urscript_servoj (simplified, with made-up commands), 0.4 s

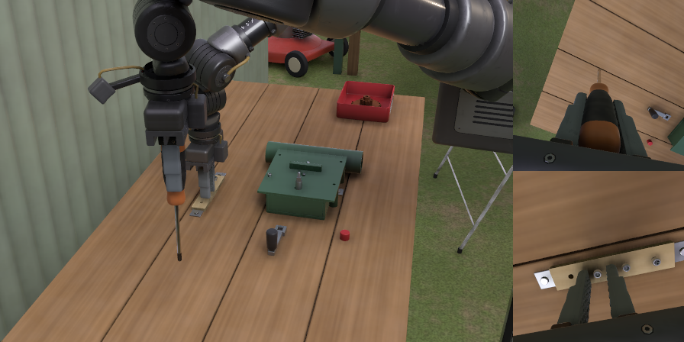R joints 84 -13 -126 48 -59 17 -27, 584 1 23, 0 0 -100, 8 -100 0, 20. L joints 131 53 -128 117 -76 19 -14, 451 391 293, 0 0 -100, 30 -95 0, 29. Torso joints 803. Base. Camera 98 1060 721, 29 -82 -49, -94 -33 -1
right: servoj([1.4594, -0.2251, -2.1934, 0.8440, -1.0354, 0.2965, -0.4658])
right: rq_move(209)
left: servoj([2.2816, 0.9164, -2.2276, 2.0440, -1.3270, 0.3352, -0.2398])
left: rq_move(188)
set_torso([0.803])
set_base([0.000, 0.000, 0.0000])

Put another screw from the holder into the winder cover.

right: servoj([1.4583, -0.2253, -2.1946, 0.8419, -1.0351, 0.2976, -0.4672])
right: rq_move(255)
left: rq_move(254)
set_base([0.000, 0.000, -0.0001])
